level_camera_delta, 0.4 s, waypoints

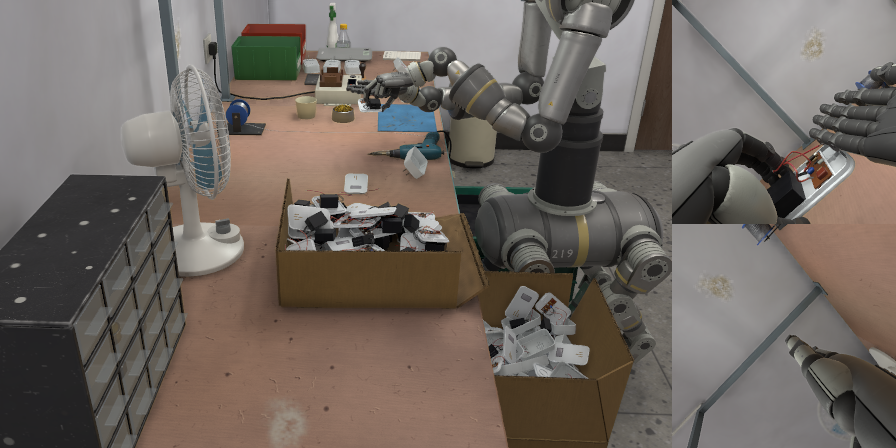R 95 545 1889, -45 -88 -15, -84 47 -27, 25, tips 47 87 62, 22 121 81, 3 129 86, -15 122 82, -33 103 72. L 100 618 1782, -45 89 -1, 89 45 3, 30, tips 13 -19 104, 19 -61 105, 5 -61 105, -8 -36 48, -18 -35 43. Camera 1533, 0 48 88, 100 1 0

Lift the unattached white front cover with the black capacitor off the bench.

R500500500500500500499t499501500i500500500m500499500r500500500 L501501504500500500485t500492499i500504499m500504499r500500500l501501501
